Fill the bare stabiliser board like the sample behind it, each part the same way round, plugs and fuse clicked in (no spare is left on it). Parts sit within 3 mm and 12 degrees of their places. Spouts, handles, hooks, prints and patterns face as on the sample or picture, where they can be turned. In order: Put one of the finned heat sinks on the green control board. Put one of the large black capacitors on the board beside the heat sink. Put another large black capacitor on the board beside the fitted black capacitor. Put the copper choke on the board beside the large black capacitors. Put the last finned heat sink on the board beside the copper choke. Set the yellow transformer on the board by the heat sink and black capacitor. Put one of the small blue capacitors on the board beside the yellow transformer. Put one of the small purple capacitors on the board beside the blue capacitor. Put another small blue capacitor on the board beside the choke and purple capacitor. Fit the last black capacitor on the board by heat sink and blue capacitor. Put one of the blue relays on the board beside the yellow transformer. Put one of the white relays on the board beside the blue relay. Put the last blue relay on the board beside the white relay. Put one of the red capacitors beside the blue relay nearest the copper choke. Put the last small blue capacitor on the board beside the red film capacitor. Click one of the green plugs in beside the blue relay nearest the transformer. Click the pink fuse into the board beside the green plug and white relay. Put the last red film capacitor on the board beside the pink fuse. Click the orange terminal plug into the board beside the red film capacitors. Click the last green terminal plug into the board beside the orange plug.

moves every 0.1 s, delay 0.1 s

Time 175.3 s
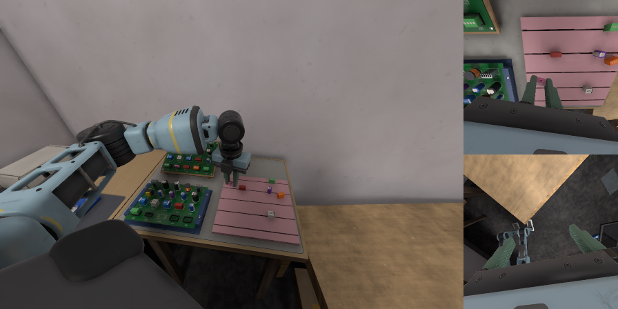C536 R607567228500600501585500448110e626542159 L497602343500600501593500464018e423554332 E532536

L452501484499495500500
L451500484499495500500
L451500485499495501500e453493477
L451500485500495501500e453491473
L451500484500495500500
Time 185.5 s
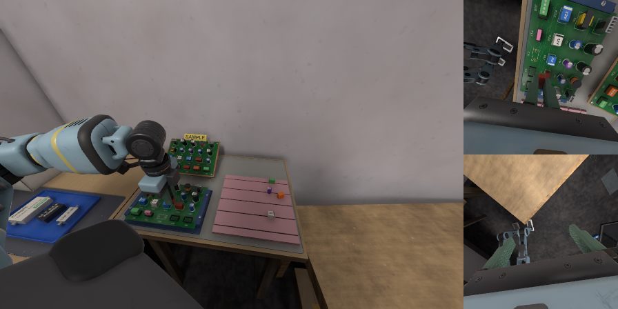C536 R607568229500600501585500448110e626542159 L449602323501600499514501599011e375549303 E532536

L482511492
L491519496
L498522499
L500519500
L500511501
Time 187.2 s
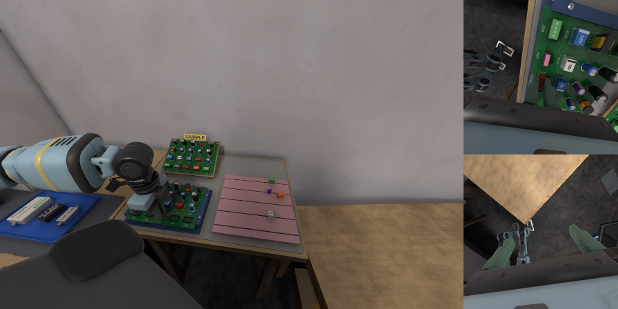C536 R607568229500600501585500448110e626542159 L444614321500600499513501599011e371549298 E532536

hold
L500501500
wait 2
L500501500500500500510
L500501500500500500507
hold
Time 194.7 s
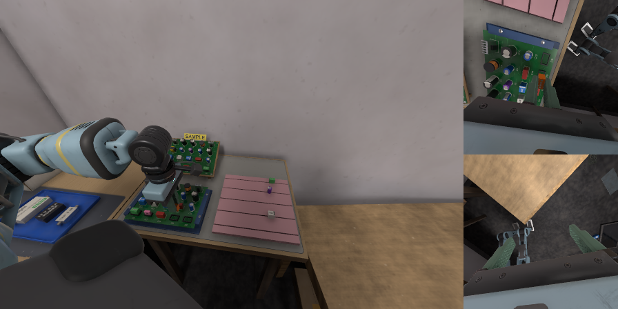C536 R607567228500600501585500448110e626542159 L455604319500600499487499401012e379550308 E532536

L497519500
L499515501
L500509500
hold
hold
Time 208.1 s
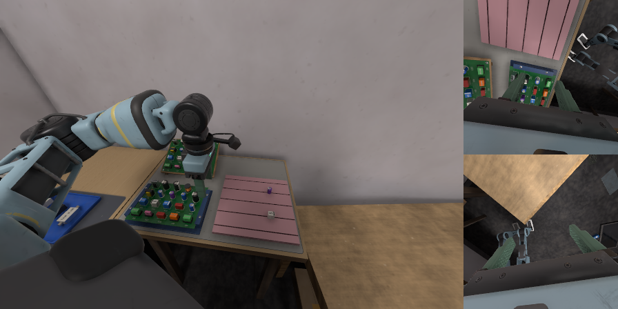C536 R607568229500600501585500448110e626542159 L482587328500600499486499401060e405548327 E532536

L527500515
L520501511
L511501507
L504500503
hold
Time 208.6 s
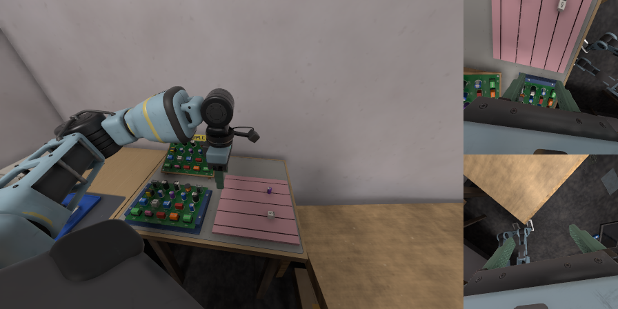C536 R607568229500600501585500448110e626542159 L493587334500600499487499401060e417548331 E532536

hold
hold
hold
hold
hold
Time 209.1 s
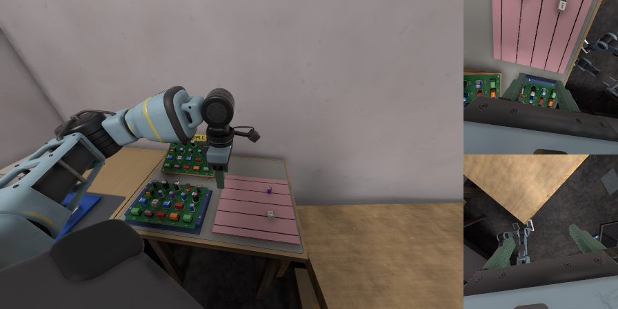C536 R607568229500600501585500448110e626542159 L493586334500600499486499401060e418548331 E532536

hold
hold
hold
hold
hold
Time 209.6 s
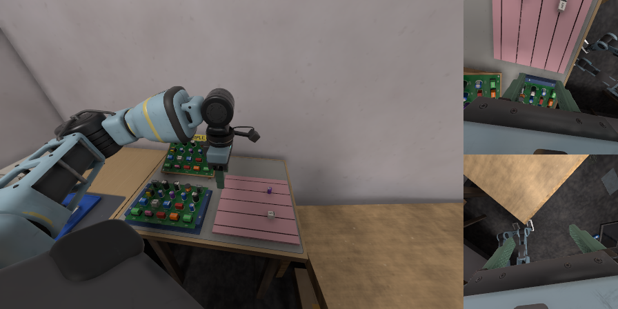C536 R607568229500600501585500448110e626542159 L493586334500600499486499401060e418548331 E532536

done
